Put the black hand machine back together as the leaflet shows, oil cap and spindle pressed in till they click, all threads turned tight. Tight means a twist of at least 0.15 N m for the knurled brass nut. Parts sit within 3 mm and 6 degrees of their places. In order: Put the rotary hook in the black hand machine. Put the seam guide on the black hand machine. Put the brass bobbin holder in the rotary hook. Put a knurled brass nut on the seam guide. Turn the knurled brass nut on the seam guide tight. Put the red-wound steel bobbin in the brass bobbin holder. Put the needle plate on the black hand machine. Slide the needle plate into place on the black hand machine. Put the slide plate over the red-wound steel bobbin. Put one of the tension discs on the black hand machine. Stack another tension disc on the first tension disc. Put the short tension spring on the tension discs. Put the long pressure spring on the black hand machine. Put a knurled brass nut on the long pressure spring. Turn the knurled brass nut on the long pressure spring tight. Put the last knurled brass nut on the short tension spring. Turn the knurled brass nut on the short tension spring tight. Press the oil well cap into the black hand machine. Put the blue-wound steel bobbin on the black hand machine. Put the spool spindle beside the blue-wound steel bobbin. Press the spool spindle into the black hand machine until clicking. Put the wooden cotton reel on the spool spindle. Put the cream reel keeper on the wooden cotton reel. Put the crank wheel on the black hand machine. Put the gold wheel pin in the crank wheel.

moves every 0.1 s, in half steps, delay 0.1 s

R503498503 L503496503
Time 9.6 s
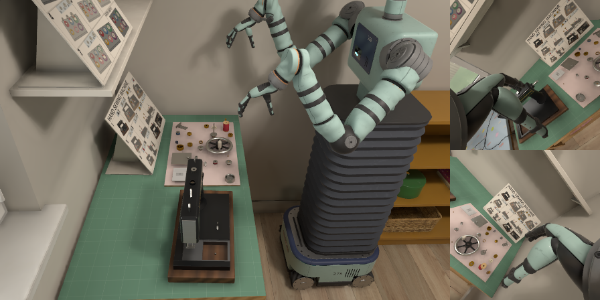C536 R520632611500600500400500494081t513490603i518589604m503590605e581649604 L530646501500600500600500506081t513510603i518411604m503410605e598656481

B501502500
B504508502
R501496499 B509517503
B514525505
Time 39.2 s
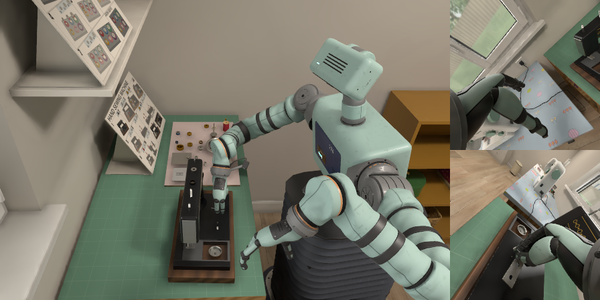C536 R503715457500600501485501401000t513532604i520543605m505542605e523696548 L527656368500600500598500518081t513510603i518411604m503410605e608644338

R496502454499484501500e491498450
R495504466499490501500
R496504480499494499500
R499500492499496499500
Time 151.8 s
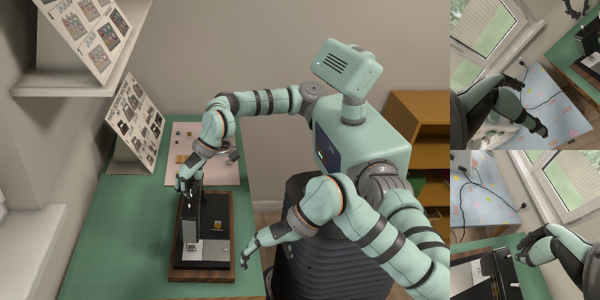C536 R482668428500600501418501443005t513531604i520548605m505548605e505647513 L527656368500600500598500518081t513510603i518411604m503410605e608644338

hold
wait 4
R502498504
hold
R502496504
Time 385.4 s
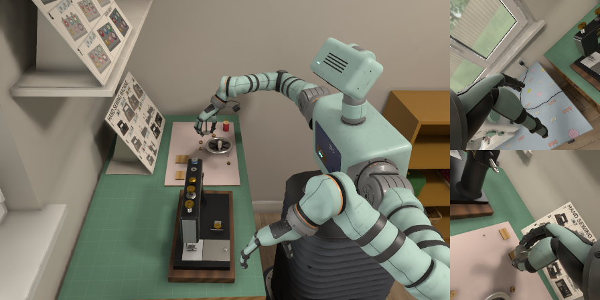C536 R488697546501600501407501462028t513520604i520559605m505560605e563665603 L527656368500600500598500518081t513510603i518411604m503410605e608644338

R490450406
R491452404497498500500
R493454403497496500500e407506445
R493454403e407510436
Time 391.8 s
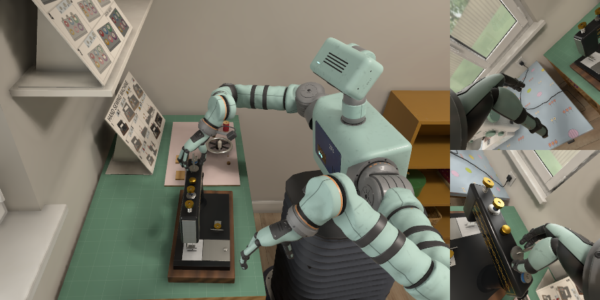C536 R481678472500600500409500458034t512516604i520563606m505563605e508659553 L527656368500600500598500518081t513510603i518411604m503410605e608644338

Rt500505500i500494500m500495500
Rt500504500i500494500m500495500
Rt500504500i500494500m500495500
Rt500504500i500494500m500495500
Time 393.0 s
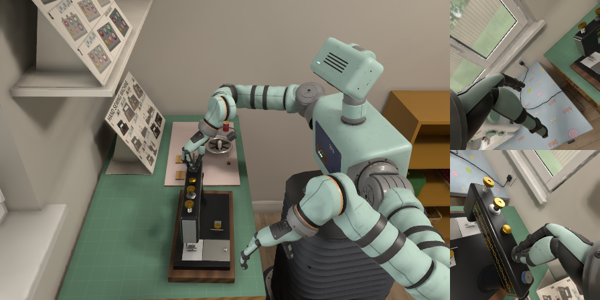C536 R481679472500600500409500458000t513531605i520542605m505545606e508659553 L527656368500600500598500518081t513510603i518411604m503410605e608644338

R501518501t500505498i500499500m500498499
Rt501510497i499496499m500494498
R499510501t501512495i499494498m499491497
R499502501
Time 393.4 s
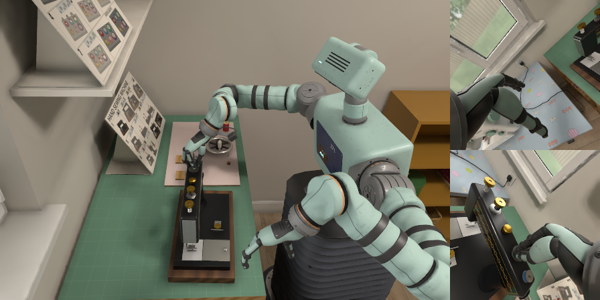C536 R482679472500600500409500458000t513533605i520541605m506546606e508659553 L528655368500600500598500518081t513510603i518411604m503410605e608644338

R500496503i499496498
R502492504
hold
R501492501
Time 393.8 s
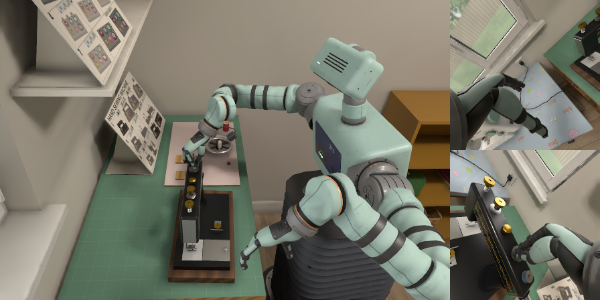C536 R481679472501600500409501458000t513535604i520539604m504539604e508659553 L527656368500600500598500518081t513510603i518411604m503410605e608644338

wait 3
Rt502507497i499499500m500502500
Rt501492501i502512503m501515503
Rt501476501i502527502m501530503
R499492501t500470501i501529501m501532502
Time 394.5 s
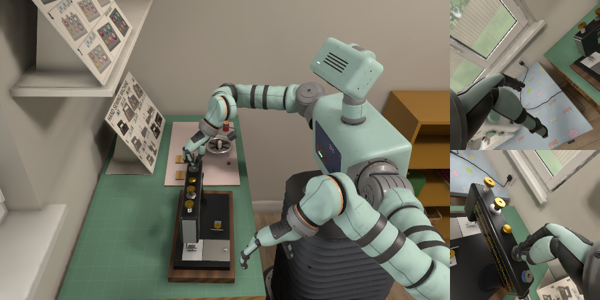C536 R482678472501600500409500458000t513534604i520542606m505542604e508658553 L527656368500600500598500518081t513510603i518411604m503410605e608644338

R501482501i499525498m500523499
R503468503t500487499
R503462503
R500462503m500501500
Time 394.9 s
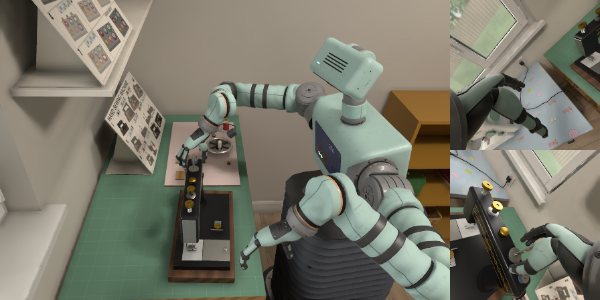C536 R481675472500600500409500458054t513506605i521572606m505573605e508656552 L527656368500600500598500518081t513510603i518411604m503410605e608644338

R500462503
R500462503e497482495
R503462503e497484492
R505464507
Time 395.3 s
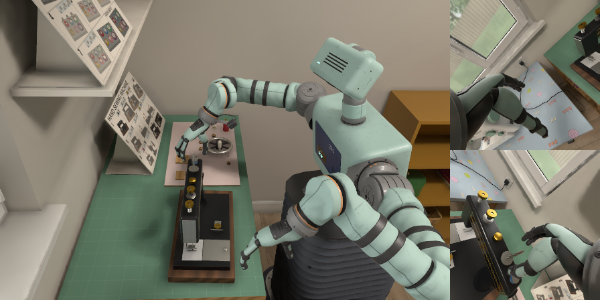C536 R481667472500600500409500458057t513505605i520574605m505574605e507650552 L527656368500600500598500518081t513510603i518411604m503410605e608644338

R503476527
R503490551
R506510575
R508526590500502500500
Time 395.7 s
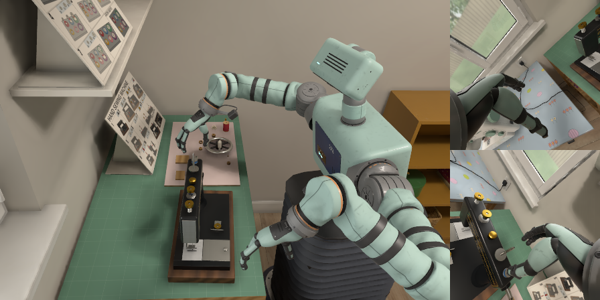C536 R482662477500600500409500458057t513505605i520574605m505574605e509648556 L527656368500600500598500518081t513510603i518411604m503410605e608644338

R510534597e546534584
R513540597e556536584
R513542597501502499500e566530585
R514542598e574524579
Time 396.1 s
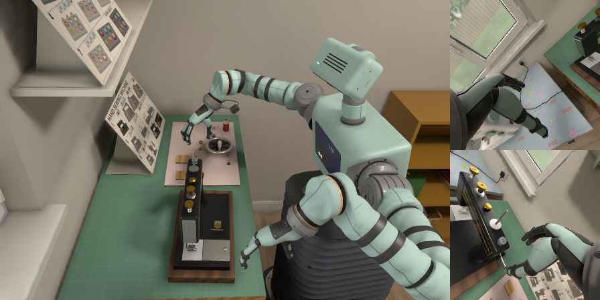C536 R484670497500600499409500458057t513505605i520574605m505574605e519654575 L527656368500600500598500518081t513510603i518411604m503410605e608645338

R516542597
R519544597
R519544597501502499500
R517542595e597504556
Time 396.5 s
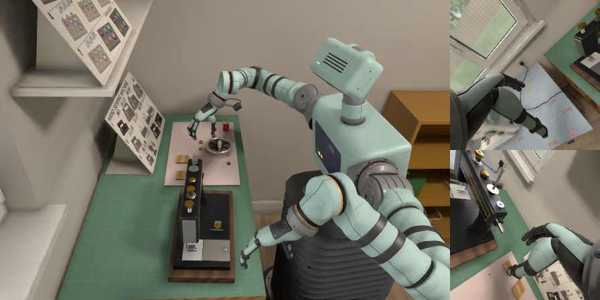C536 R487680518500600499409500459057t513505605i520574605m505574605e539657593 L527656368500600500598500518081t513510603i518411604m503410605e608644338

R520542595501502501500e595520541
R520542595e593540531
R521542596501502499500e586556520
R521542596501504499500e581562511
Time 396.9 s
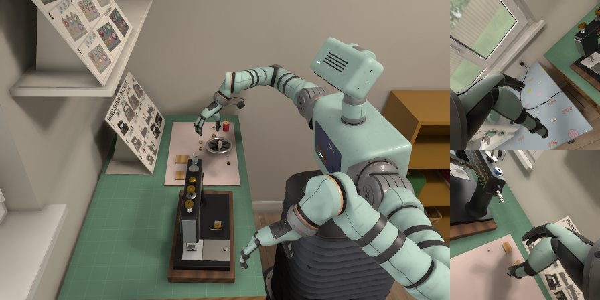C536 R491689539499600499408499460057t513505605i520574605m505574605e560662603 L527655368500600500598500518081t513510603i518411604m503410605e608644338

R521542596e578560502
R523540598501504499500e572554494
R524540596e567548490
R524540596e559540488
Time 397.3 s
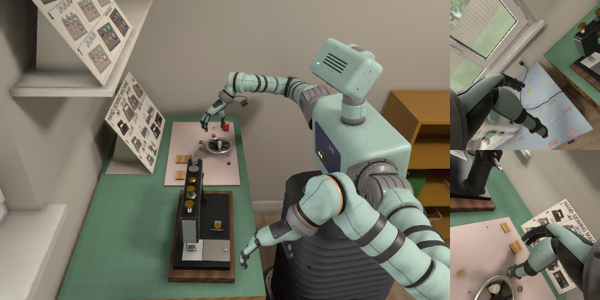C536 R495698560499600499408499462057t513505605i520574605m505574605e579675604 L527656368500600500598500518081t513510603i518411604m503410605e608644338

R524540596501502499500e552536487
R523540595501504499500e543532485
R523540595e535528485
R526540595501502499500e526524486
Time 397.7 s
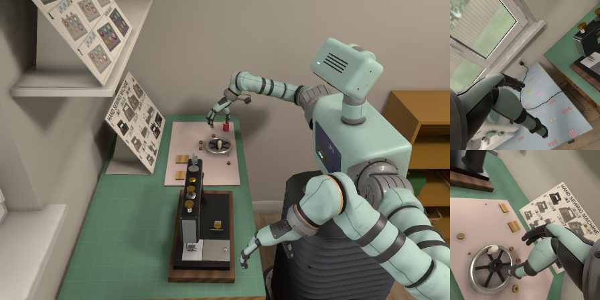C536 R500707581499600499407499463057t513505605i520574605m505574605e591683601 L527656368500600500598500518081t513510603i518411604m503410605e608644338

R525538592501502499500
R521536588501502499500
R519534578501502499500
R517530566
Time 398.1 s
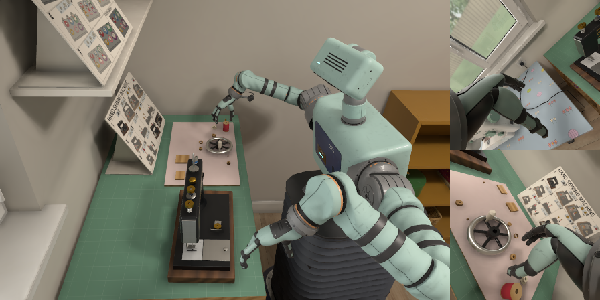C536 R505715602500600500407500464057t513505605i520574605m505574605e596687598 L527656368500600500598500518081t513510603i518411604m503410605e608644338

R513526552500502500500
R511522539
R507516525
R504510514
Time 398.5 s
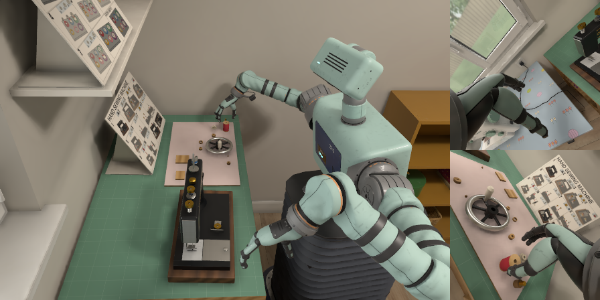C536 R508721614500600499406499465057t513505605i520574605m505574605e595688598 L527656368500600500598500518081t513510603i518411604m503410605e608644338

R503506505
hold
hold
hold
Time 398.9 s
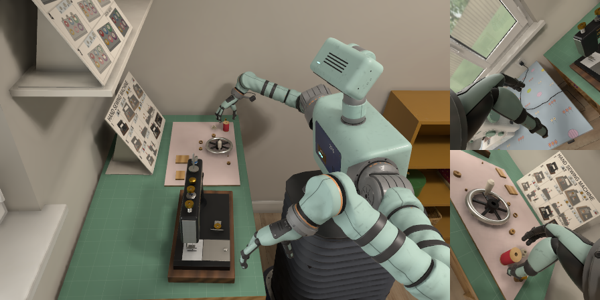C536 R509723616500600500406500465057t513505605i520574605m505574605e595689597 L527656368500600500598500518081t513510603i518411604m503410605e608644338

hold
hold
R501496499
hold
R501496499
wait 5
R501510499t500505500i500495500m500494500e495512493
R500522500t500511500i500489500m500489500e494518489
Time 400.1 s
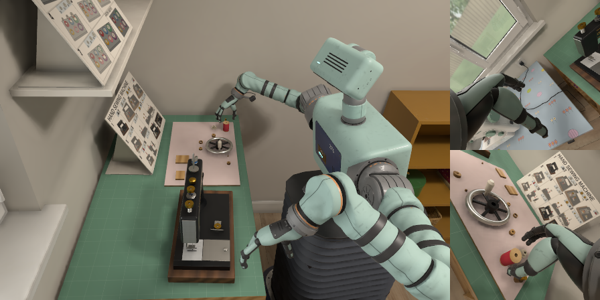C536 R508723616500600500406500465057t513505605i520574605m505574605e595689597 L527656368500600500598500518081t513510603i518411604m503410605e608644338

R501522501t500512500i500488500m500488500e495516490
R503518500t500511500i500488500m500488500
R503514500t500510500i500489500m500489500
R501508501t500509500i500494500m500495500
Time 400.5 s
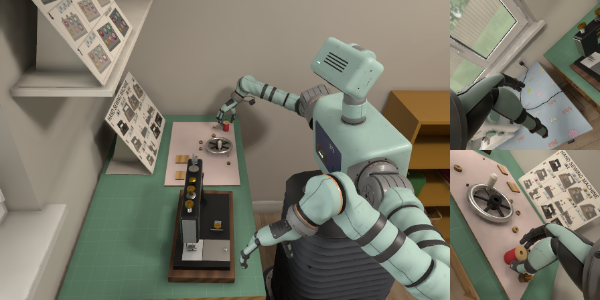C536 R508728616500600500406500465034t513516605i520562606m505562605e594693595 L527656368500600500598500518081t513510603i518411604m503410605e608644338

Rt500503500i500495500m500495500
Rt500502499i499498499m500498499
Rt500508498i499495499m500495498
Rt501515496i499493498m500493497
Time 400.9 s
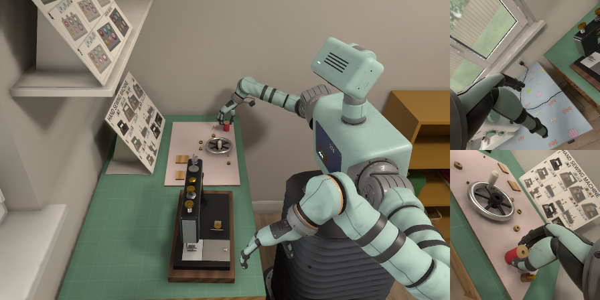C536 R508729616500600500406500465025t513519605i520556606m505557606e594693595 L527656368500600500598500518081t513510603i518411604m503410605e608644338

R501498499t501516495i499493498m500493497
Rt501517495i499492498m500491497
R501496499t500512497i499494499m500493498
R501484493t500511498
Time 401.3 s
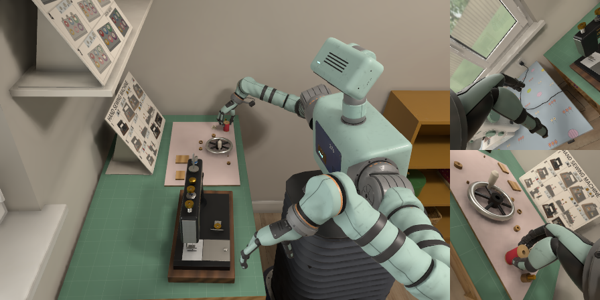C536 R508729616500600500406500465022t513521604i520555605m505556605e594693595 L527656368500600500598500518081t513510603i518411604m503410605e608644338

R497470482
R490464459
R485460439
R482458420
